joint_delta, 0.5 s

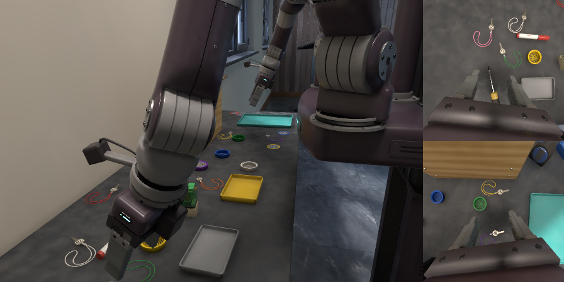R joints 59 21 44 82 -135 -34 -110, 356 -499 156, 40 10 -91, 23 -97 -1, 66. L joints 56 28 27 103 68 25 51, 357 468 142, 42 -7 -90, -18 -98 -1, 62. Torso joints 759. Base. Camera 133 768 429, 30 -90 -33, -95 -30 -4

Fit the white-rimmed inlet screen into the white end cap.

R499500500500500500501500 L500501500499500500501500 B493381562
